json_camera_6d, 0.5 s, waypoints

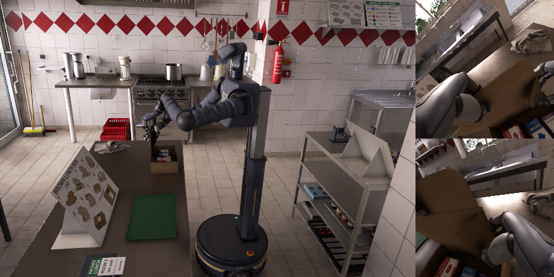R -354 6 1860, 9 83 -54, -99 2 -14, 24, tips 15 28 124, 21 65 125, 4 70 125, -13 65 122, -27 66 109. L -344 -49 1729, -4 92 38, 99 -2 13, 0, tips 15 -39 124, 19 -51 125, 4 -51 125, -13 -50 121, -29 -49 109. Base. Camera 1740, 3 -92 -38
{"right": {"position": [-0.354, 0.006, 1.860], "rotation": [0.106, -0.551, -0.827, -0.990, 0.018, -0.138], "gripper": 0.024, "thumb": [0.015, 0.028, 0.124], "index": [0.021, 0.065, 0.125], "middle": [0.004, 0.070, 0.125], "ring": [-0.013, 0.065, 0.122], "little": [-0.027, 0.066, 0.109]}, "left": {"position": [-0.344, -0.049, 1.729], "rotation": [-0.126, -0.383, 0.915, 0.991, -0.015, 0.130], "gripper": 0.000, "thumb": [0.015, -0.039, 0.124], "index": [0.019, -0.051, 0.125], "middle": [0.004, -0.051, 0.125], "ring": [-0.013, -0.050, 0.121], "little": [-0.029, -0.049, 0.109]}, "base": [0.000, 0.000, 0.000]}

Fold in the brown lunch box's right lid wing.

{"right": {"position": [-0.355, 0.007, 1.860], "rotation": [0.105, -0.552, -0.827, -0.990, 0.018, -0.138], "gripper": 0.009, "thumb": [0.016, 0.040, 0.121], "index": [0.021, 0.058, 0.124], "middle": [0.004, 0.067, 0.125], "ring": [-0.013, 0.063, 0.122], "little": [-0.028, 0.064, 0.109]}, "left": {"position": [-0.344, -0.046, 1.731], "rotation": [-0.127, -0.379, 0.917, 0.991, -0.017, 0.131], "gripper": 0.000, "thumb": [0.017, -0.069, 0.109], "index": [0.019, -0.033, 0.117], "middle": [0.004, -0.048, 0.124], "ring": [-0.012, -0.043, 0.118], "little": [-0.028, -0.047, 0.108]}, "base": [0.000, 0.000, 0.000]}
